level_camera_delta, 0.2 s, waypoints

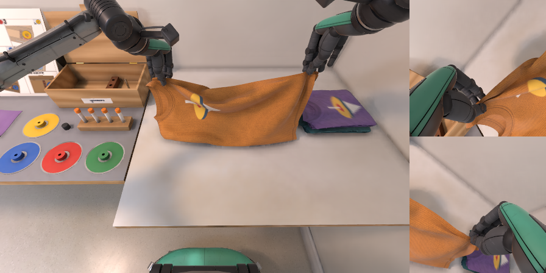R 252 233 384, 1 100 2, 0 -2 100, 0, tips 15 44 124, 22 51 126, 4 50 126, -12 47 122, -28 49 110. L -114 301 443, 0 100 3, -31 3 -95, 2, tips 14 -35 125, 22 -53 126, 4 -52 126, -13 -47 122, -27 -49 109. Base. Head 0 45. Camera 479, 0 79 61, 100 0 0

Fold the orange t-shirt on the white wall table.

R500475525498500500500t505534479i497479490m500488493r500500500l500501500 L490460500500492500498t502479492i499510496m500507497r500500500l500499500 B500500500 E499500
